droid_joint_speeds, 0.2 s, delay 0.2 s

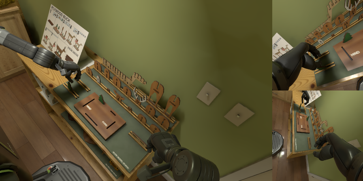R joints 140 84 -125 109 118 -70 -32, 376 -350 1156, 0 1 -100, 57 82 1, 14, tips 15 32 125, 24 61 126, 6 61 125, -10 40 66, -21 39 59. L joints 91 61 -103 126 47 -68 79, 431 224 1001, -1 -2 -100, -100 -5 1, 14, tips 15 -32 125, 24 -62 126, 6 -61 126, -10 -40 66, -21 -39 60. Torso joints 373. Base. Camera 145 -382 1703, 54 36 -76, 68 -72 14

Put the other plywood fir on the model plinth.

[0.01, 0.00, 0.01, 0.00, 0.00, -0.01, 0.01, 0.86, 0.000, 0.000, 0.000, 0.000, 0.000, 0.000, 0.000, 0.000, 0.000, 0.000, 0.000, 0.000, 0.000, 0.000, 0.000, -0.12, 0.15, -0.06, 0.01, -0.18, 0.17, -0.10, 0.85, 0.000, 0.000, 0.000, 0.000, 0.000, 0.000, 0.000, 0.000, 0.000, 0.000, 0.000, 0.000, 0.000, 0.000, 0.000, -0.005, 0.000, 0.000, 0.00]
